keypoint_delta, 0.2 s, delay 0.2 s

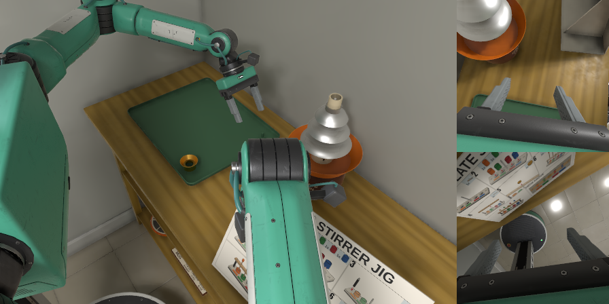R 47 524 290, 0 100 0, 29 0 -96, 110. L 48 641 806, 35 84 -42, -79 2 -61, 73. Camera 878, -1 71 71, 100 2 0

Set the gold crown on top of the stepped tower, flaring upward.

R500500500 L419564500495502498503502504
